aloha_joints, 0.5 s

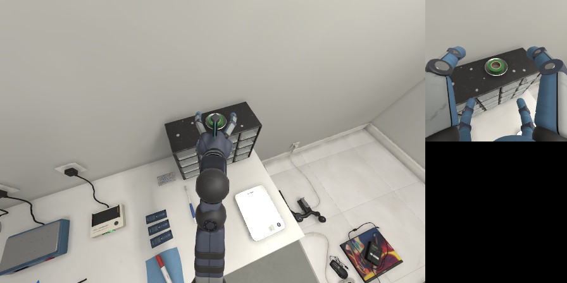R joints -2 26 113 2 -75 134, 606 20 1007, 90 3 -44, -29 -71 -64, 140, tips 0 -78 147, 78 0 147, 0 78 147, -78 0 147. Torso joints 437. Base. Head 4 57. Camera 270 5 1458, 54 4 -84, 7 -100 0
[-0.041, 0.451, 1.973, 0.033, -1.306, 2.333, 0.93, 0.000, -0.078, 0.147, 0.078, 0.000, 0.147, 0.000, 0.078, 0.147, -0.078, 0.000, 0.147, 0.437, 0.000, 0.000, 0.000, 0.072, 0.995]

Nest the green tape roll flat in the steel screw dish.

[-0.040, 0.442, 1.992, 0.030, -1.318, 2.335, 0.93, 0.000, -0.079, 0.147, 0.078, 0.000, 0.147, 0.000, 0.078, 0.147, -0.078, 0.000, 0.147, 0.437, 0.000, 0.000, 0.000, 0.072, 0.995]
